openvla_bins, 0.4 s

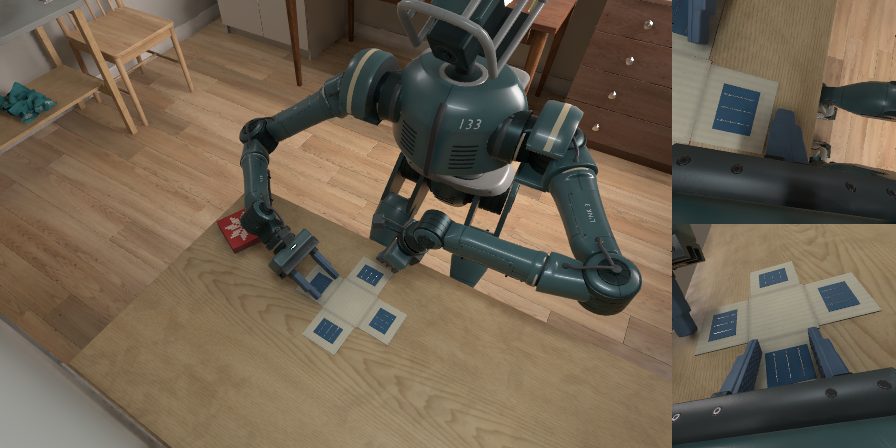R -25 133 1010, 71 70 1, -60 62 -50, 55. L 109 77 1052, -37 32 87, 55 -68 48, 0. Base. Camera 878, -3 -64 -77

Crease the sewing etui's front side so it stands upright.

128 128 128 128 128 128 126 126 123 117 127 127 129 1 128 128 128
